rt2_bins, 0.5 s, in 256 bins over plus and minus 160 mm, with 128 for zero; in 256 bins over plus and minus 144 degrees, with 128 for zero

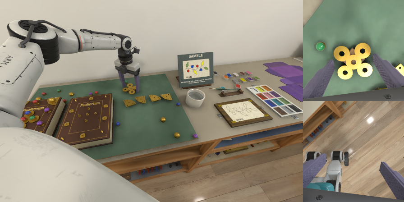R 311 -309 295, 0 0 -100, -17 -98 0, 128. L 574 401 32, 1 0 -100, 0 -100 0, 92. Base. Head 27 46. Camera 142 37 481, 62 32 -72, 46 -89 0

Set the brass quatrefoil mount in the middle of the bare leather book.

0 128 128 128 128 128 128 0 128 128 128 128 128 128 124 128 128 128 128 128
